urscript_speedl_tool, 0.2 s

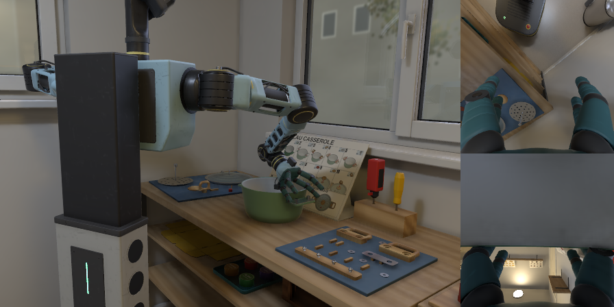R 251 325 1196, 47 51 -72, 83 3 56, 109, tips 19 -63 131, 19 63 131, -19 59 131, -19 -59 131. L -388 158 1449, 0 100 -1, -99 0 13, 112, tips 19 66 131, 19 -66 131, -19 -66 131, -19 66 131. Base. Camera 446, 0 16 99, 100 -1 0

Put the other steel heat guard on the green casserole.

speedl(in_tool([0.000, 0.000, 0.000, 0.00, 0.00, 0.00]), a=5) # right
rq_move(7) # right
set_thumb([-0.005, 0.011, 0.005]) # right
set_index([0.000, -0.033, 0.011]) # right
set_middle([0.000, -0.021, 0.005]) # right
set_ring([0.000, 0.018, 0.005]) # right
speedl(in_tool([0.000, 0.000, 0.000, 0.00, 0.00, 0.00]), a=5) # left
rq_move(0) # left
set_thumb([0.000, 0.000, 0.000]) # left
set_index([0.000, 0.000, 0.000]) # left
set_middle([0.000, 0.000, 0.000]) # left
set_ring([0.000, 0.000, 0.000]) # left
set_base([0.000, 0.000, 0.00])
